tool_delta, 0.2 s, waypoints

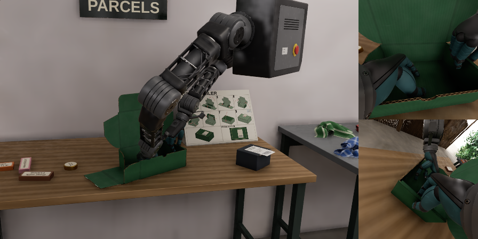R -8 536 1520, -1 99 10, -69 7 -72, 2, tips 16 32 125, 17 53 124, 7 45 62, -10 43 56. L -93 581 1439, 38 83 41, 74 0 -68, 24, tips 16 -18 124, 16 -71 125, 6 -43 74, -10 -40 66. Base. Camera 597, 1 25 97, 100 -3 0

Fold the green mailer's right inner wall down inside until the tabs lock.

R502501499500500500498t500510497i501496498m500500500r500500499 L494504511500500500488t499488499i500507499m500500497r500500497 B500500500
